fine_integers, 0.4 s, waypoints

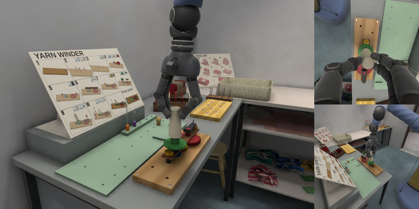R 499 -577 171, 6 -1 -100, 99 -10 6, 18, tips 0 -21 176, 15 20 178, -15 20 178. Base. Camera 320 -13 373, 38 -88 -29, -92 -39 0
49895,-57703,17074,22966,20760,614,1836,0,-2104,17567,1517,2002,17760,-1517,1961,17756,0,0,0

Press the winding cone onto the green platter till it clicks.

49772,-57789,16745,22930,20733,713,349,0,956,16042,1517,-487,16716,-1517,-442,16666,-1,1,0
